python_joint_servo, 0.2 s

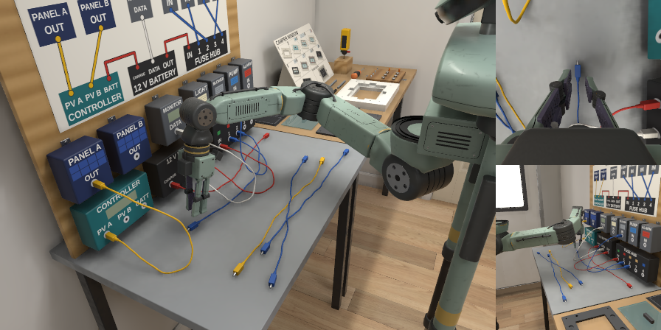R joints 35 99 -80 100 103 -86 -11, 720 188 64, 4 21 -98, 98 -21 0, 24. Torso joints 589. Base. Camera 174 795 648, 45 -73 -51, -87 -49 -6
arm.servo_j([0.614, 1.720, -1.397, 1.752, 1.793, -1.500, -0.189])
arm.gripper.move(0.024)
torso.move(0.589)
base.move(0.000, 0.000, 0.000)

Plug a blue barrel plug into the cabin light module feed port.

arm.servo_j([0.616, 1.715, -1.400, 1.755, 1.787, -1.497, -0.187])
